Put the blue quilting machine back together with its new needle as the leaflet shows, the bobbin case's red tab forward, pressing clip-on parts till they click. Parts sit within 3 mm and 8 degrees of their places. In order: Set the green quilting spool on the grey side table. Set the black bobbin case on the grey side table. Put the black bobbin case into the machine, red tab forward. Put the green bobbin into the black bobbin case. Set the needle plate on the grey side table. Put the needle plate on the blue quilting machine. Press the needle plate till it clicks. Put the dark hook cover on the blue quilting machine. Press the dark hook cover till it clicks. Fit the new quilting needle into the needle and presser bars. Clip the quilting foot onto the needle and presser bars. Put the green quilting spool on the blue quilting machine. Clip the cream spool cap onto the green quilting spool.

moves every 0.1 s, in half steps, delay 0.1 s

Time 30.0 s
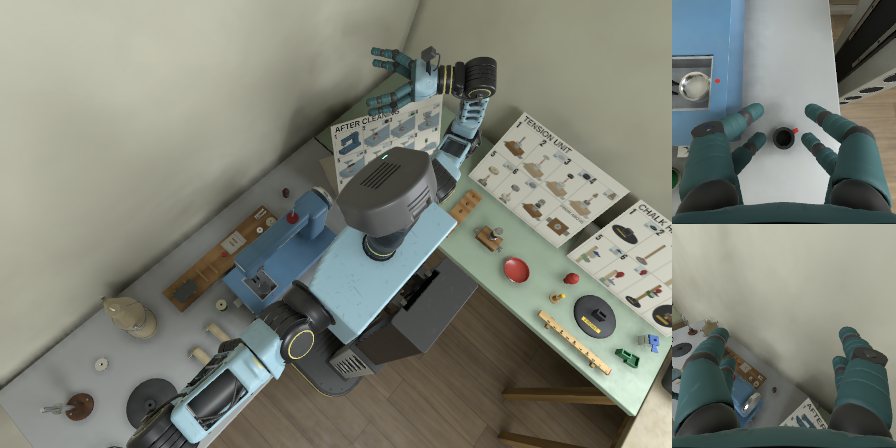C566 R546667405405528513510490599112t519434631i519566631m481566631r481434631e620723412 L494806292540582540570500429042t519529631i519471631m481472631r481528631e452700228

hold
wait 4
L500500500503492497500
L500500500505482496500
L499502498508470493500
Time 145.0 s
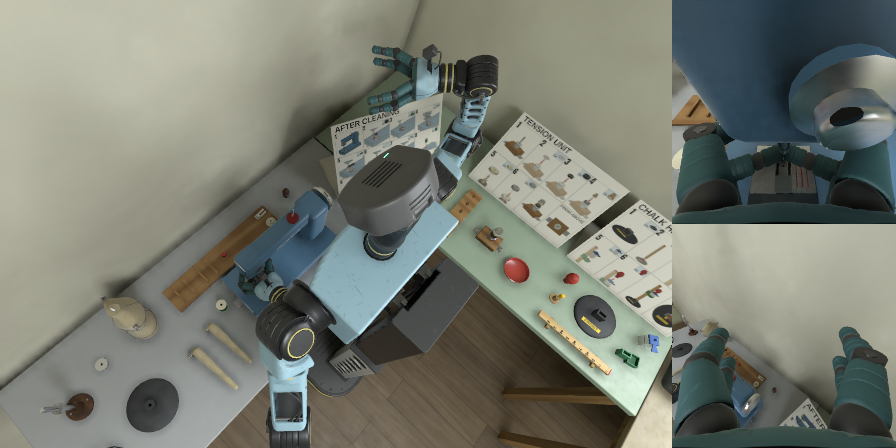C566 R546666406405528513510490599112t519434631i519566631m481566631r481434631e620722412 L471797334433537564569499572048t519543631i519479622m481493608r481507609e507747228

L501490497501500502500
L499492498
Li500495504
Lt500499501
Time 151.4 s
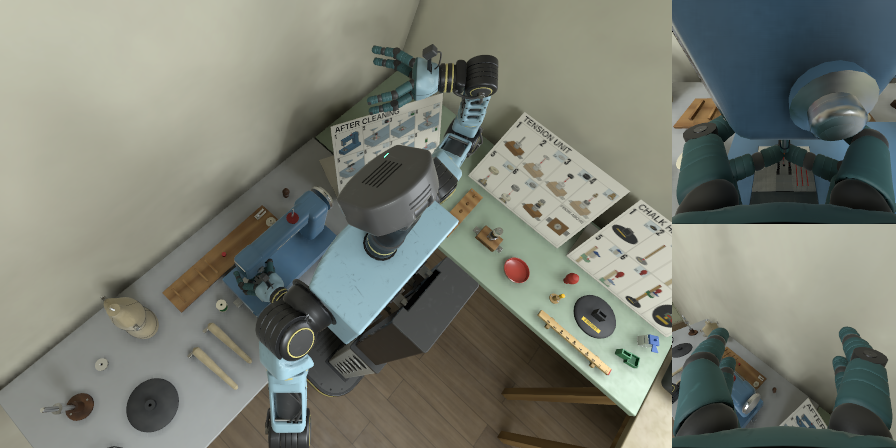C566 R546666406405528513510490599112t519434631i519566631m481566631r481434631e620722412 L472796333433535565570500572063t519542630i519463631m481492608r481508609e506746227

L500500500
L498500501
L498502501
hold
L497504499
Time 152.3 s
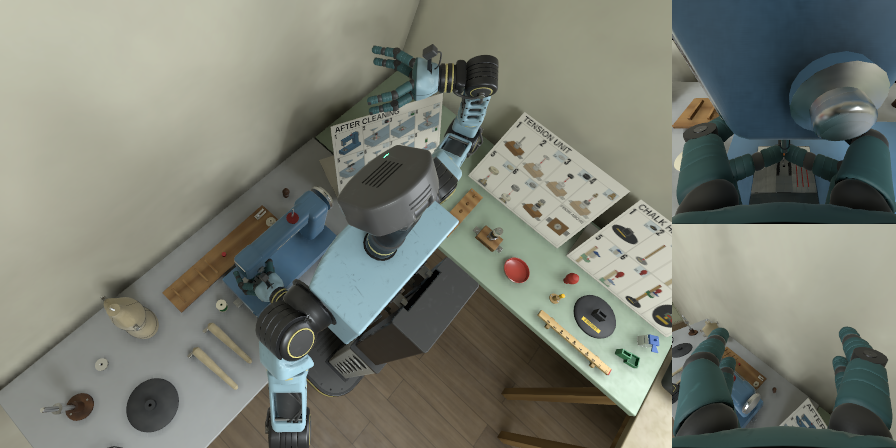C566 R546666406405528513510490599112t519434631i519566631m481566631r481434631e620722412 L471796333433535565570500572063t519542630i519463631m481493608r481508609e506746228

hold
hold
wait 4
L500504500
L499508498501498502500
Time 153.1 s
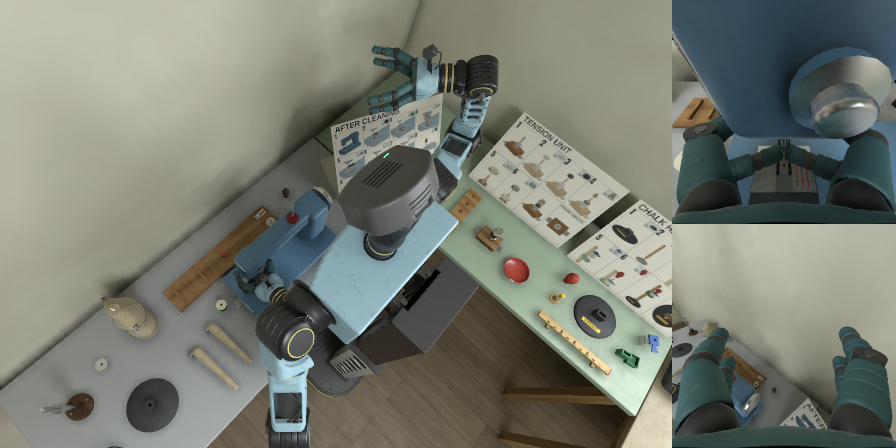C566 R546666406405528513510490599112t519434631i519566631m481566631r481434631e620722412 L472797333433535565570500572063t519542630i519463631m481493608r481508609e506746228

L504508494508498510500
L511502489516500517500
L511500489518500517500
L508498493
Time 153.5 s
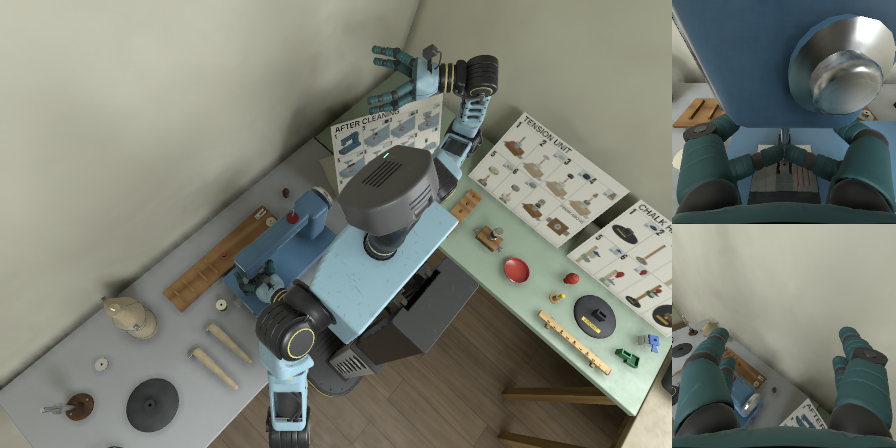C566 R546666406405528513510490599112t519434631i519566631m481566631r481434631e620722412 L472797333431530566569500572063t519542630i519463631m481493608r481508609e506747228

hold
hold
hold
hold
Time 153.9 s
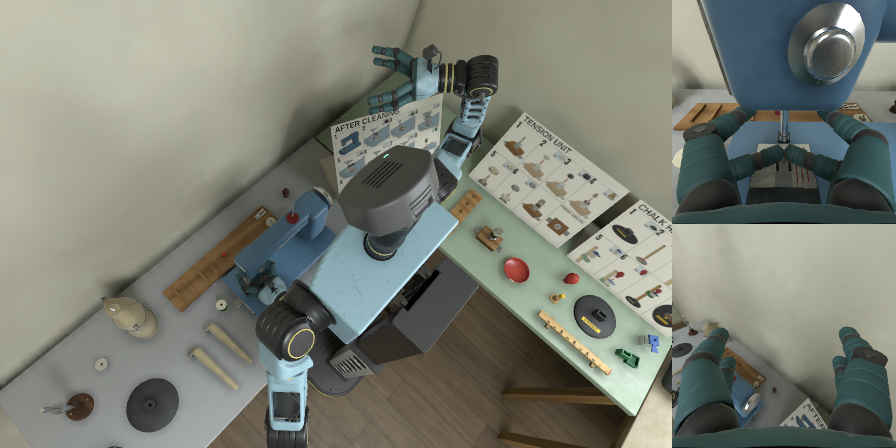C566 R546666406405528513510490599112t519434631i519566631m481566631r481434631e620722412 L473797332430524567569500572063t519542630i519463631m481493608r481508609e505747228

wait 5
L498500501
L495500504
L491500506
L490498506
hold
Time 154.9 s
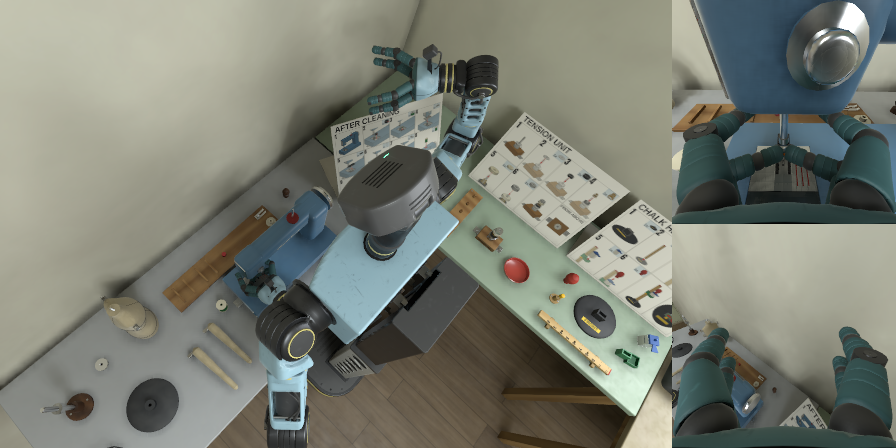C566 R546666406405528513510490599112t519434631i519566631m481566631r481434631e620722412 L472797333430524567569500572063t519542630i519463631m481493608r481508609e505747229

hold
L498500501
hold
hold
hold
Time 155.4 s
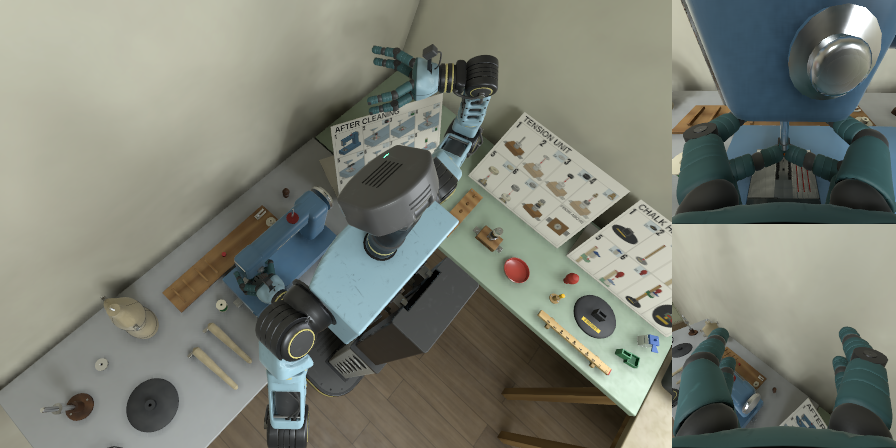C566 R546666406405528513510490599112t519434631i519566631m481566631r481434631e620722412 L471797334430524567569500572063t519542630i519463631m481493608r481507609e505748229

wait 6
L499498498
L499496498
L499494498
L501492497
L501490497
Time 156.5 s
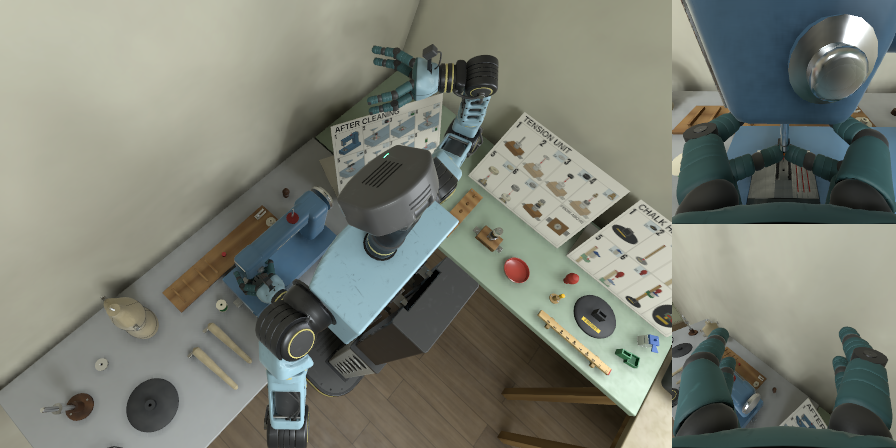C566 R546666406405528513510490599112t519434631i519566631m481566631r481434631e620722412 L471796333430524567569500572063t519542630i519463631m481493608r481507609e505748229

L501488497
L501488497
hold
hold
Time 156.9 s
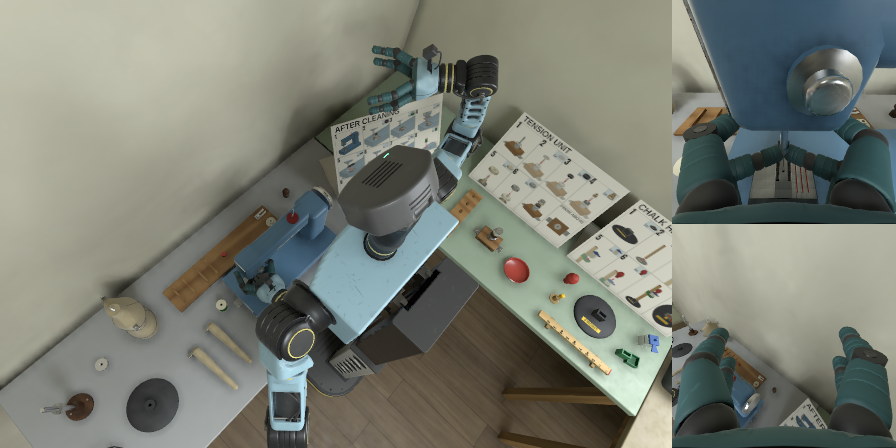C566 R546666406405528513510490599112t519434631i519566631m481566631r481434631e620722412 L472795333430524567569500572063t519542630i519463631m481493608r481508609e505747228

hold
L499498498
hold
hold
hold
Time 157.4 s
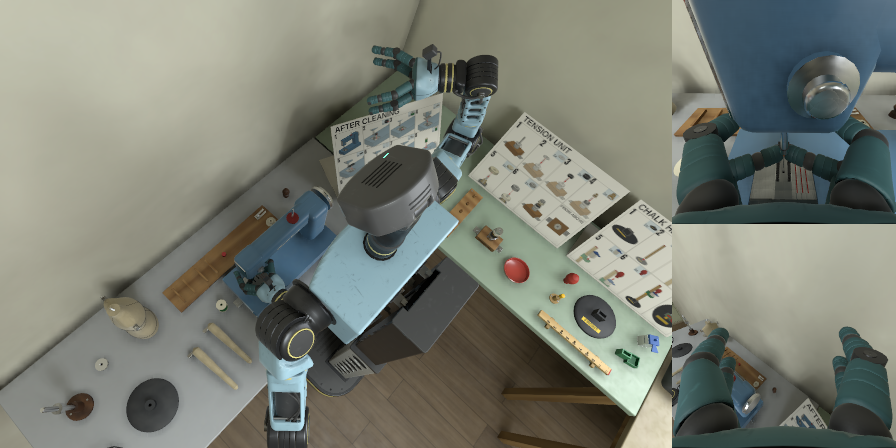C566 R546666406405528513510490599112t519434631i519566631m481566631r481434631e620722412 L472794333430524567569500572063t519542630i519463631m481493608r481508609e505747228

hold
L501498497498500501500
hold
hold
Lt500495493i500504486m500499501r500501500
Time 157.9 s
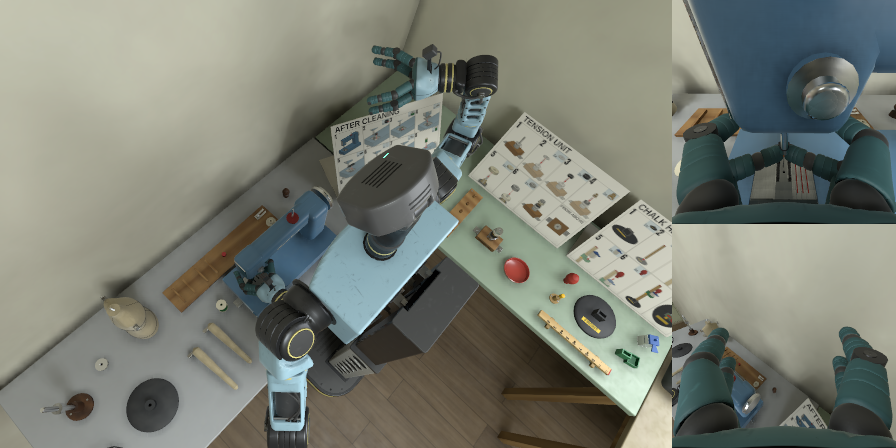C566 R546666406405528513510490599112t519434631i519566631m481566631r481434631e620722412 L472794333430524567569500572063t519542630i519463631m481492608r481508609e506747228

L499500498t500486483i500509482r500501500
Lt500487483i500508483r500499500
Lt500490487i500507488r500499500
Lt500493493i500507492
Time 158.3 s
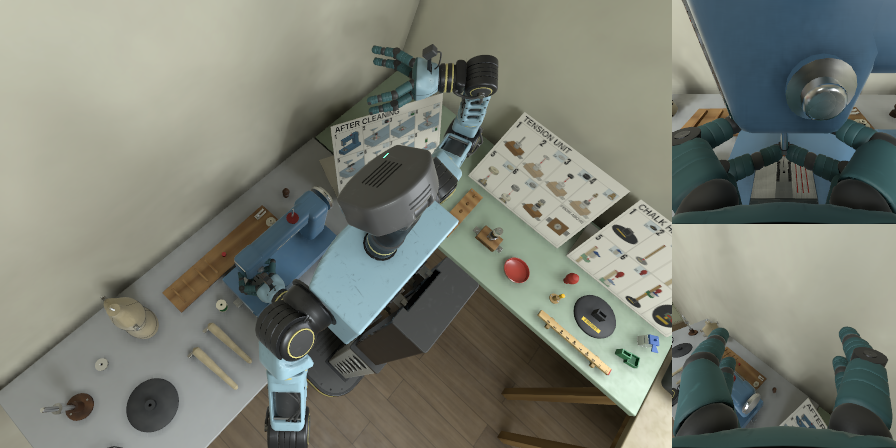C566 R546666406405528513510490599112t519434631i519566631m481566631r481434631e620722412 L472794333430524567569500572042t519529614i519471615m481492609r481508609e506747228

Lt500492496i500508495
Lt500491498i500509498
Lt500501500i500501500m500503498r500497498
Lt500496500i500505500m500490500r500510500
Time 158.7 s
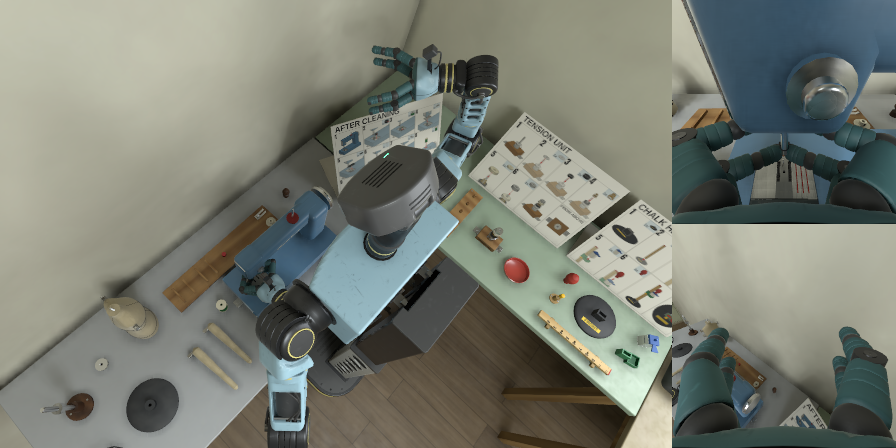C566 R546666406405528513510490599112t519434631i519566631m481566631r481434631e620722412 L472794333430524567569500572024t519520609i519480609m481491609r481508609e506747228

Lm500488500r500512500
Lr500512499
Lm500496500r500504500
Lm500501500
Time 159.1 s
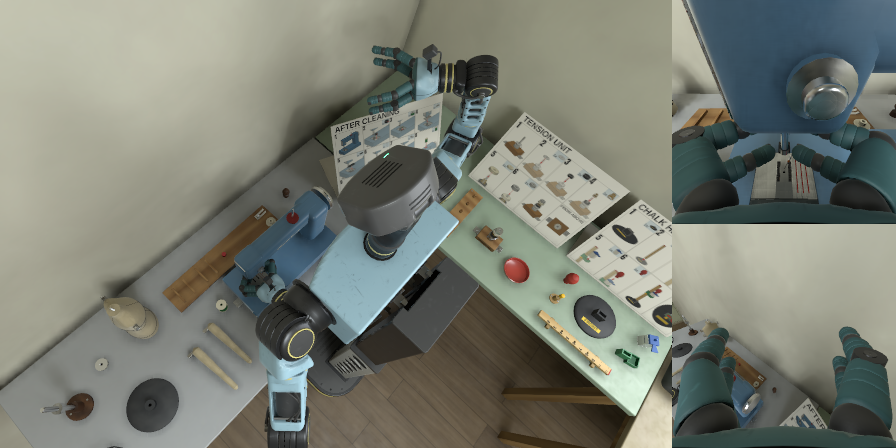C566 R546666406405528513510490599112t519434631i519566631m481566631r481434631e620722412 L472794333430524567569500572018t519517609i519483609m481481609r481519609e506747228

Lm500502500r500498500
hold
hold
hold
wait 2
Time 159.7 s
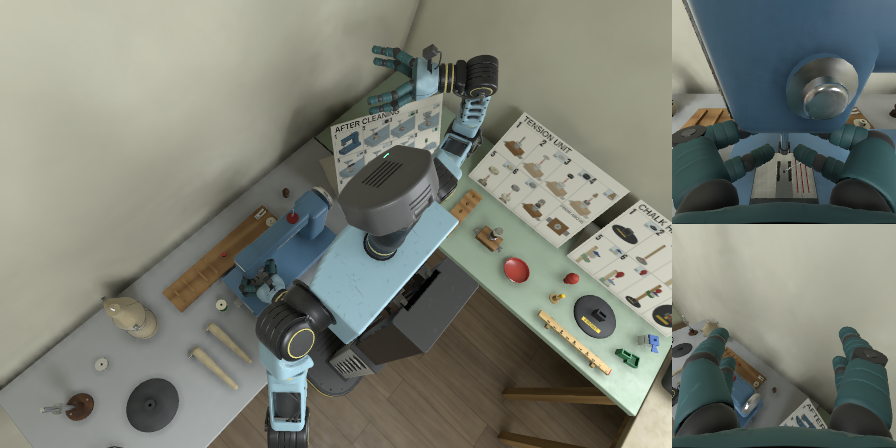C566 R546666406405528513510490599112t519434631i519566631m481566631r481434631e620722412 L472794333430524567569500572017t519517609i519483609m481483609r481517609e506747228

hold
L501504497t500508500i500492500m500492500r500507500
L503508497t500519509i500480510m500481510r500519510
L503514497t500521515i500478516m500478516r500522516
L502514495
L498514494t500509508i500490508m500490508r500510508
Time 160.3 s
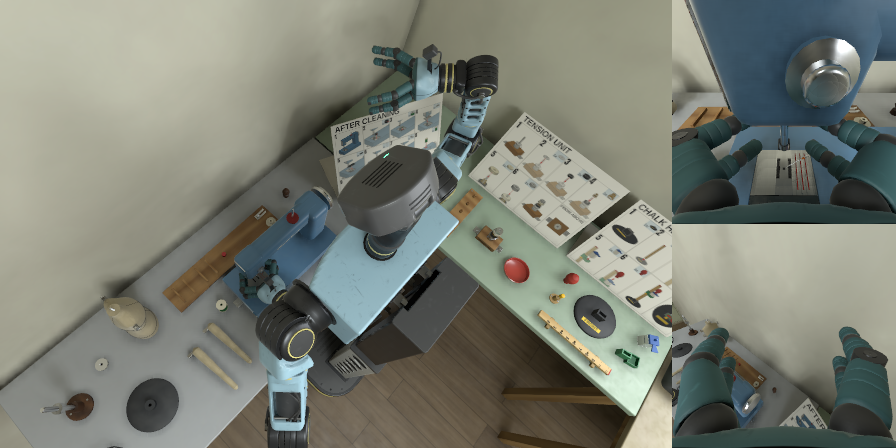C566 R546666406405528513510490599112t519434631i519566631m481566631r481434631e620722412 L472796333430524567569501572058t519538623i519463623m481463622r481537622e506747229

L493512494498500496500
L487512495
L484510493496500495500m500499501r500501501
L484512493
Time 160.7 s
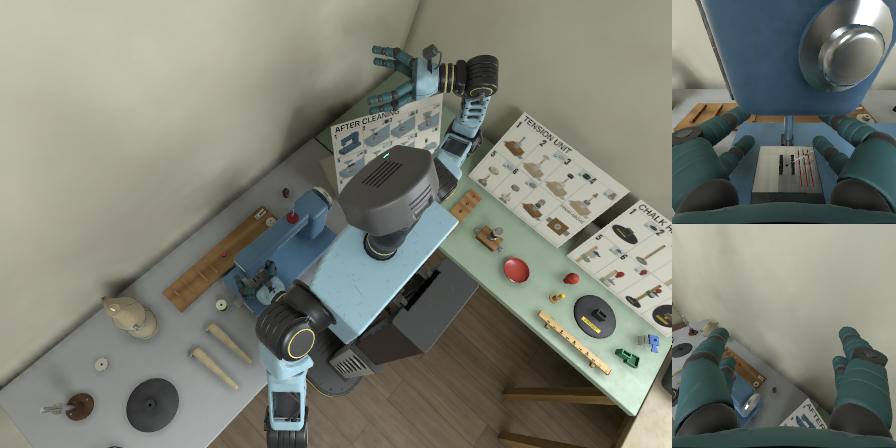C566 R546666406405528513510490599112t519434631i519566631m481566631r481434631e620722412 L471798332430525567569500572066t519541626i519459625m481459625r481541625e505747229

L486510493497500497500
L486512493497500497500
L486510493497500497500
hold
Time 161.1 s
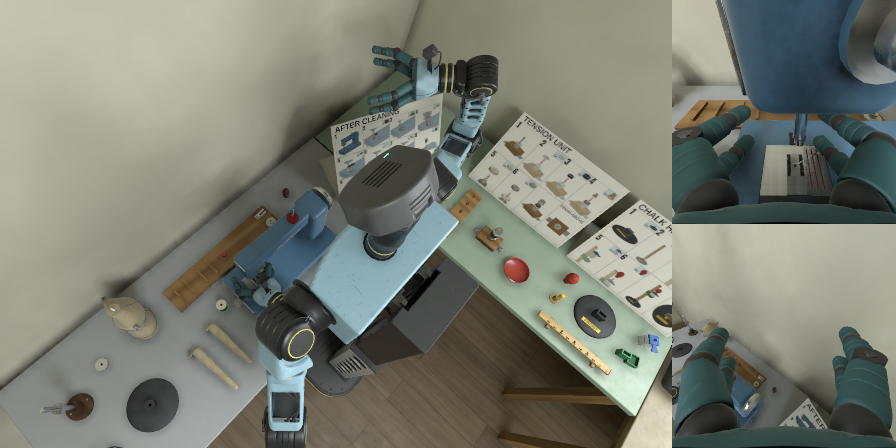C566 R546666406405528513510490599112t519434631i519566631m481566631r481434631e620722412 L469800331431528566569500572066t519541626i519459625m481458626r481541626e504747228

L494504496
L497502497499500498500
L499500498
hold
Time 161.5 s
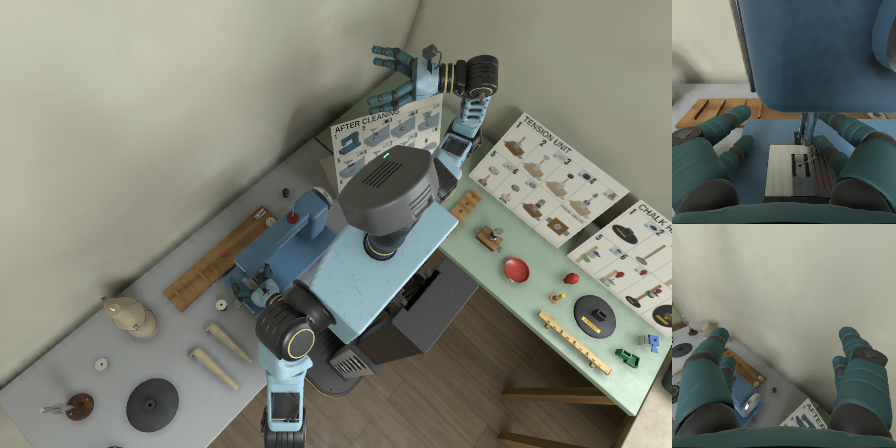C566 R546666406405528513510490599112t519434631i519566631m481566631r481434631e620722412 L468800331431529566569500572066t519541626i519459625m481458626r481541626e504747228

hold
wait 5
L499504498
L499506498
L499508498502500499500
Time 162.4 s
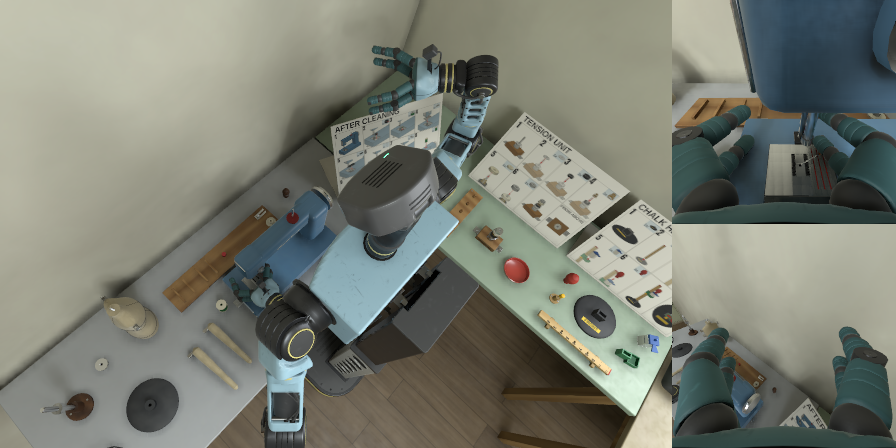C566 R546666406405528513510490599112t519434631i519566631m481566631r481434631e620722412 L468801331431529566569500572066t519541626i519459625m481458626r481541626e504747228

L500506500
L502506499
L506504500
L509502496
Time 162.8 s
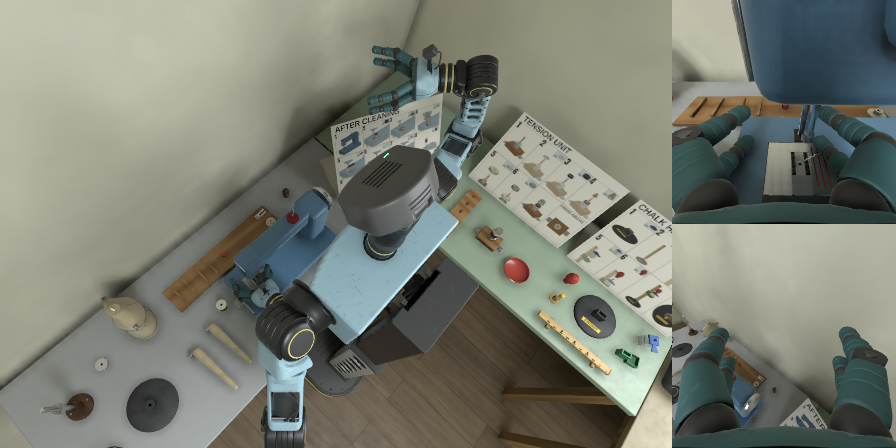C566 R546666406405528513510490599112t519434631i519566631m481566631r481434631e620722412 L468802331431529566569500572066t519541626i519459625m481458626r481541626e504747228

L511500495
L513500495m500501500
L513500495
L513500495
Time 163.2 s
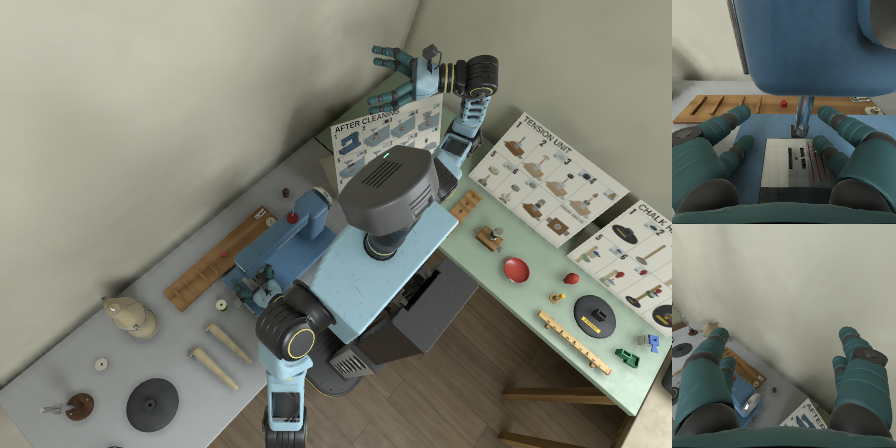C566 R546666406405528513510490599112t519434631i519566631m481566631r481434631e620722412 L470801330431529566569499572066t519541626i519459625m481459626r481541626e504747228

L511502495
L510502494
L510502492
L511502489
